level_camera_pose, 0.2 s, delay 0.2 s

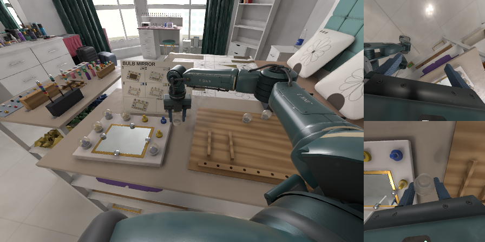R -22 419 479, -3 100 1, 100 3 9, 48. L -413 247 28, 0 100 1, -50 -1 86, 110. Base. Head -26 42. Camera 1333, 0 67 74, 100 0 0
R495605370497600501600503509048 L397562257500600501450499586110 B500500500 E500500

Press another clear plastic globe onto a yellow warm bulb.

R477605364497600500600503499033
